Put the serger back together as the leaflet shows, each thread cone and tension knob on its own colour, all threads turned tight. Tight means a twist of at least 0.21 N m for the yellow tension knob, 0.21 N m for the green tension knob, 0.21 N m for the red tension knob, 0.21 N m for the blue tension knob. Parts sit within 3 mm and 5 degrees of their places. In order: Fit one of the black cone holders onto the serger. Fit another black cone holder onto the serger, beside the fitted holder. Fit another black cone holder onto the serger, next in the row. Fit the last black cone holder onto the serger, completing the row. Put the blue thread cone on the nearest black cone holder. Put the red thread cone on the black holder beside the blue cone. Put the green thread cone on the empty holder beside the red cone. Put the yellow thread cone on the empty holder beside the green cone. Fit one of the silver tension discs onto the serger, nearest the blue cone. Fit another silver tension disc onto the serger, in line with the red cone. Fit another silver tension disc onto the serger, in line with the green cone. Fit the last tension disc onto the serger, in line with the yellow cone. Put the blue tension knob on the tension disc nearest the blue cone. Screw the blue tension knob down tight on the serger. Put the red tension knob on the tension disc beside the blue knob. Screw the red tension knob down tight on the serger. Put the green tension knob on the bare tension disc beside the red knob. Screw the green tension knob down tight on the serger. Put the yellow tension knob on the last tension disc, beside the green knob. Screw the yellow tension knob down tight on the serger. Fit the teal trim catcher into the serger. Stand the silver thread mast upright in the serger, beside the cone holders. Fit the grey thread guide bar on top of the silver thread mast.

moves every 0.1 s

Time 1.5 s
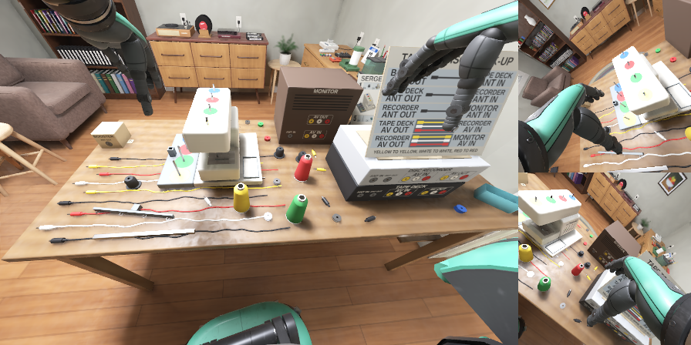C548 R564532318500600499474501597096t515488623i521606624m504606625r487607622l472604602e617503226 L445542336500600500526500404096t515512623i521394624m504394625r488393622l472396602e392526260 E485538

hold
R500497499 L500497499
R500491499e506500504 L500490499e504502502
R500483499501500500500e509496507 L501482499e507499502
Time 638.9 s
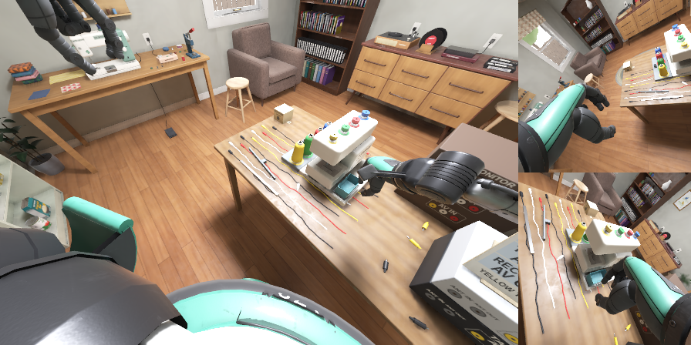C551 R568601318501600505513495599016t515525624i515568625m506544574r490540566l479539559e619549225 L429525334505599512466513407040t515481625i524426626m506426625r490460566l479460559e373535260 E520548

hold
hold
B502505500
B504514500
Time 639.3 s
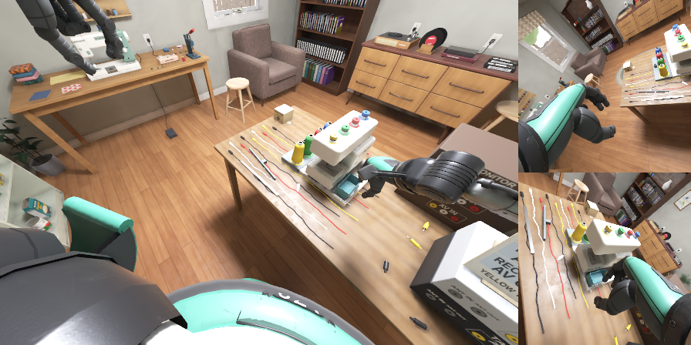C551 R568601318500600504512496599020t515522624i515571625m506544574r490540566l479540559e619549226 L429525334504599513466513407040t515481625i524426626m506426625r490460566l479460559e372535260 E520548

R498500502500500500500 B508525500
R496499503 B511535500
B514544500
B516551500
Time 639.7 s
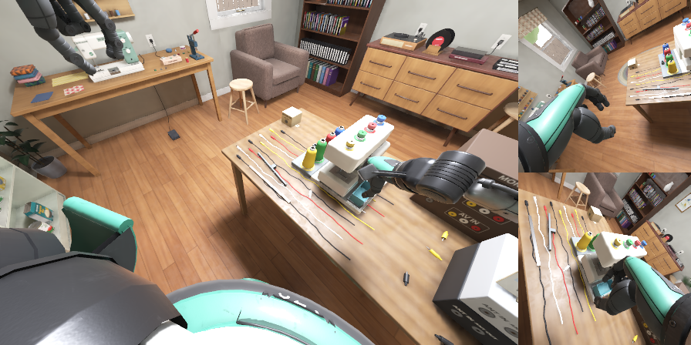C551 R568601318500600505512495599020t515522624i515571625m506544574r490540566l479540559e619549225 L429525334504599513466513407040t515481625i524426626m506426625r490460566l479460559e372535260 E520548

B518557500
B520562499
B521565499
B521566500
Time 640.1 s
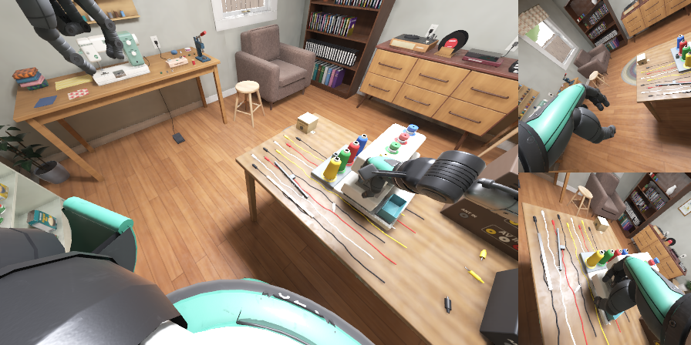C551 R568601318500600505512495599020t515522624i515571625m506544574r490540566l479540559e622549223 L429525334504599512466513407040t515481625i524426626m506426625r490460566l479460559e376535258 E520548

B520565500
B520563500
B519559500
B517553500
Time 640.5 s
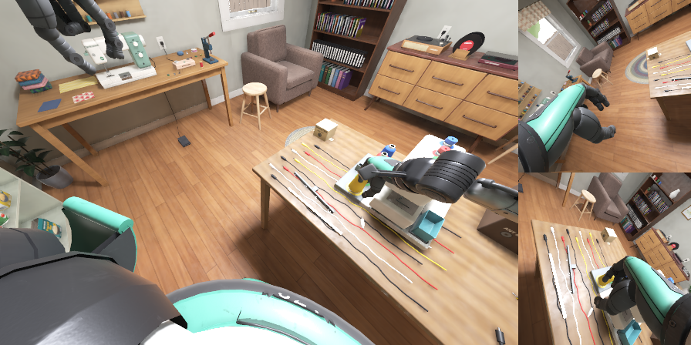C551 R568601318501600504512496599020t515522624i515571625m506544574r490540566l479540559e622549223 L429526334505599512466513407040t515481625i524426626m506426625r490460566l479460559e376535258 E520548

B514545499
B512536500
B509527500
B506517500
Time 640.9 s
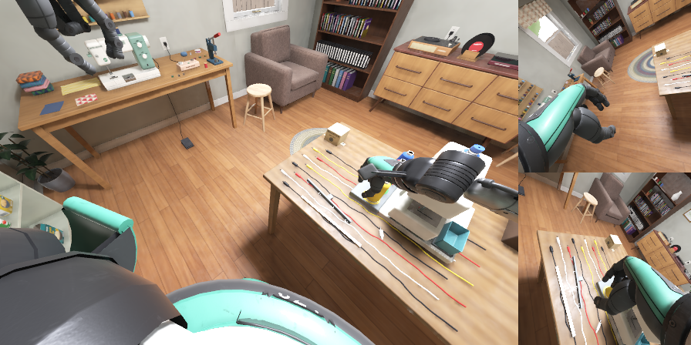C551 R568601318501600504512496599020t515522624i515571625m506544574r490540566l479540559e621549224 L429526334505599512466513407040t515481625i524426626m506426625r490460566l479460559e374535259 E520548

hold
hold
hold
hold
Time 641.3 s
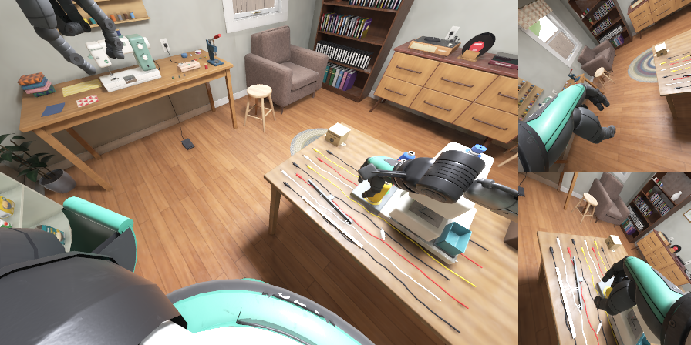C551 R568601318500600505512495599020t515522624i515571625m506544574r490540566l479540559e619549226 L429525334504599513466513407040t515481625i524426626m506426625r490460566l479460559e372535260 E520548

hold
R498501502
R496506504500503500500
R493512506500506500500
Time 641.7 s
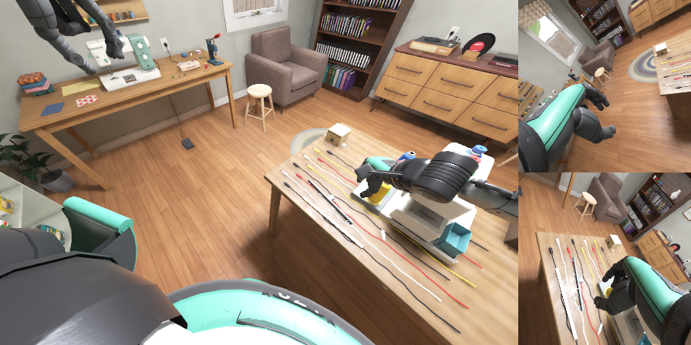C551 R567603319500600504515496599020t515522624i515571625m506544574r490540566l479540559e619550226 L429525334505599512466513407040t515481625i524426626m506426625r490460566l479460559e373535260 E520548

R488522511499510500500
R484530516499514500500
R479535520499517500500
R478537521499518500500
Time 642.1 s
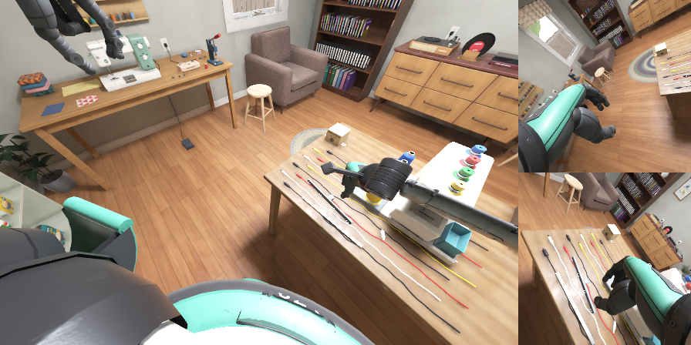C551 R560616326501600502535498593020t515522624i515571625m506544574r490540566l479540559e612559238 L429525334504599512466513407040t515481625i524426626m506426625r490460566l479460559e373535260 E520548

R477538521500519500500e468526535
R478539521500519500500e465524533
R478539521500518500500e461524531
R478538521500518501500e458523527
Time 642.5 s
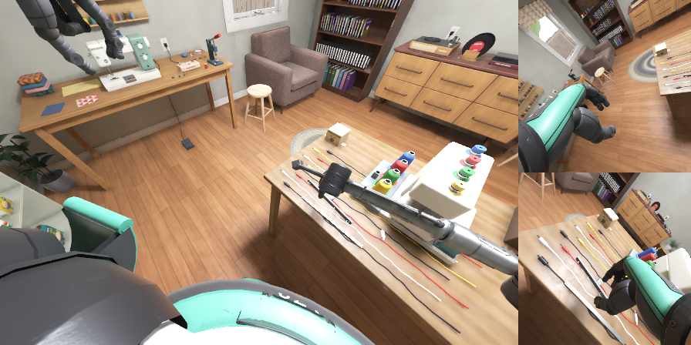C551 R552630334501600501556499583020t515522624i515571625m506544574r490540566l479540559e598570252 L429525334504599512466513407040t515481625i524426626m506426625r490460566l479460559e373535260 E520548

R479536520500518501500e457520524
R481533519500516500500
R486526514500512500500
R491517509500509500500
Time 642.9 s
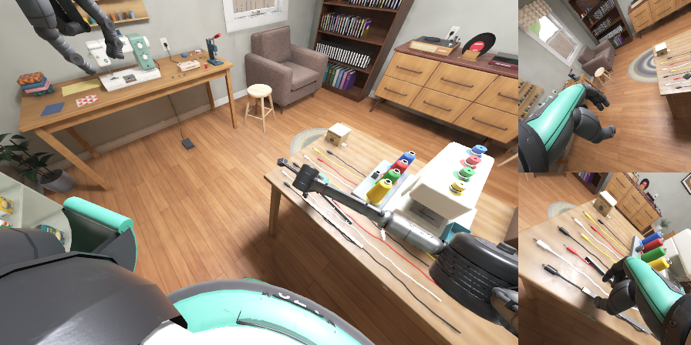C551 R544645341500600500574500567020t515522624i515571625m506544574r490540566l479540559e581577261 L429525334504599512466513407040t515481625i524426626m506426625r490460566l479460559e373535260 E520548

R495509504
hold
hold
hold
R501505500
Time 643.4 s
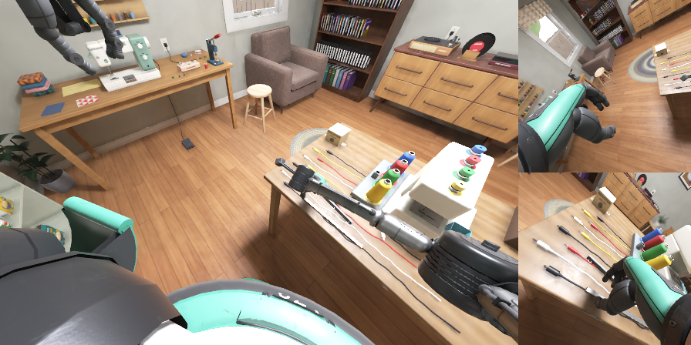C551 R542646342500600500576500565020t515522624i515571625m506544574r490540566l479540559e577578262 L429525334504599512466513407040t515481625i524426626m506426625r490460566l479460559e373535260 E520548

R502512500
R502519499
R502523498501500499500t500503500i500498500
R501522498t500505499i500497499
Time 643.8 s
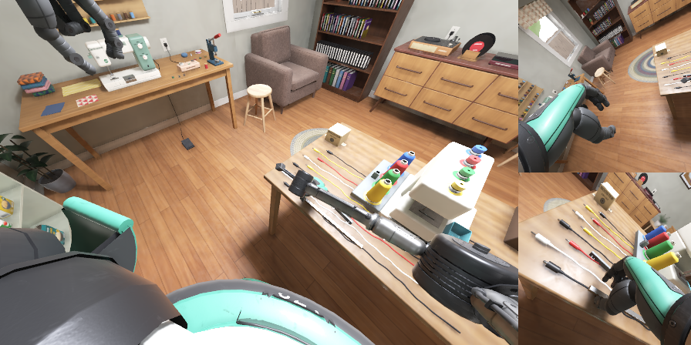C551 R543652342500600500576500565020t515522624i515571625m506544574r490540566l479540559e575580261 L429525334505599512466513407040t515481625i524426626m506426625r490460566l479460559e373535260 E520548

R500516500t501512498i501490498m500500498r500501498l500500499
R500510500t500502500i500499500m501500500r500501500l500499500
R500506500t501507499i501493499m500500499r500500499l500500499
Rt499495501i499504501m500500501r500500501l500500501
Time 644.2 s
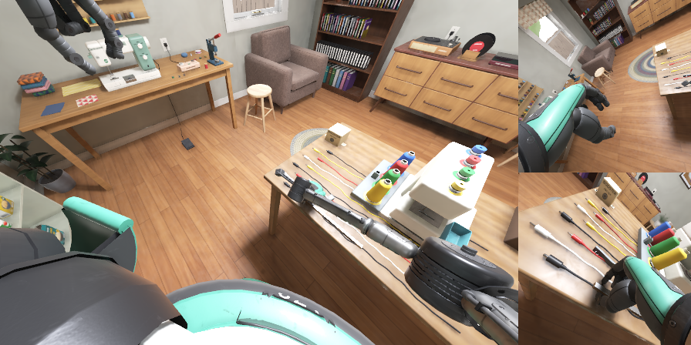C551 R543659342501600500576499565010t515530624i516566624m507544573r490541565l478539559e573581261 L429525334505599512466513407040t515481625i524426626m506426625r490460566l479460559e373535260 E520548

hold
R501500500t499493501
Rt500494501
Rt500494501
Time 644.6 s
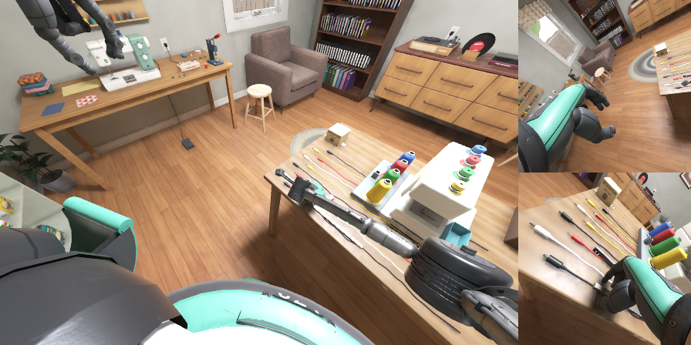C551 R543659342501600501576499565015t515526624i515568625m506544574r490541566l478539560e573581261 L429525334505599512466513407040t515481625i524426626m506426625r490460566l479460559e373535260 E520548

hold
R500499499t500501500i500499500
Rt500505500i500496500
R500500500
Rt500505500i500496500
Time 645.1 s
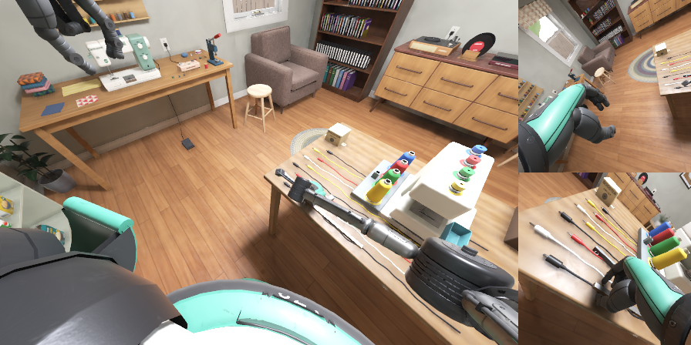C551 R543658342501600501576499565011t515529624i515566625m506544574r490541566l478539560e573581261 L429525334505599512466513407040t515481625i524426626m506426625r490460566l479460559e373535260 E520548

Rt500504500i500496500
Rt500504500i500496500
Rt500504500i500496500
Rt500504500i501496500
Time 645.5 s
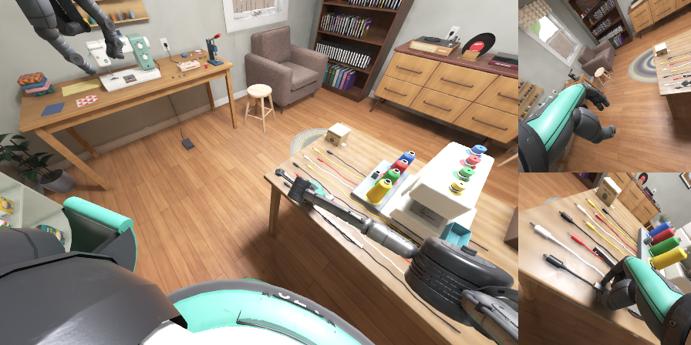C551 R543658342501600501576499565005t515533624i515562625m506544574r490541566l478539560e573581261 L429525334505599512466513407040t515481625i524426626m506426625r490460566l479460559e373535260 E520548

Rt500504500i501496500
Rt500505500i501496500
Rt500503499i500498499
Rt500507498i500494498m500500498r500500498l501500498
Rt501508497i501492497m500500497r500500497
